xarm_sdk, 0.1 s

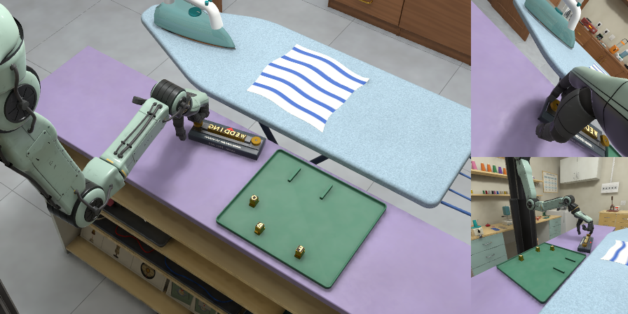R 540 293 52, 0 -1 -100, 78 62 -1, 34, tips 19 20 149, 21 94 150, 8 52 90, -13 48 80. Camera 42 -875 1408, 31 57 -76, 87 -49 -1
arm.set_servo_cartesian([540.5, 293.3, 52.2, -179.7, 0.1, 128.4])
arm.set_gripper_position(252)
arm.move_thumb(19.5, 19.7, 148.9)
arm.move_index(20.8, 93.5, 150.0)
arm.move_middle(8.3, 52.3, 89.8)
arm.move_ring(-13.3, 48.2, 79.7)

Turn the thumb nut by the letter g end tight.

arm.set_servo_cartesian([556.8, 288.7, 53.1, -179.8, 0.3, 128.2])
arm.set_gripper_position(274)
arm.move_thumb(19.1, 19.2, 148.9)
arm.move_index(18.8, 99.9, 150.1)
arm.move_middle(8.3, 52.3, 89.9)
arm.move_ring(-13.3, 48.9, 79.5)
